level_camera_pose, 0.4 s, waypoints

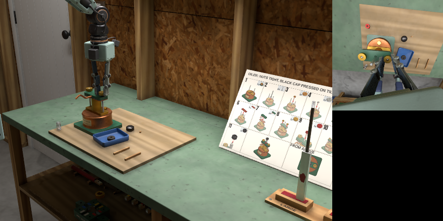R -246 471 1448, -1 100 0, 91 1 -41, 25. Base. Camera 650, 0 36 93, 100 0 0
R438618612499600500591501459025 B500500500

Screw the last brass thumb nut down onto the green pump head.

R438619612498600499590501457035
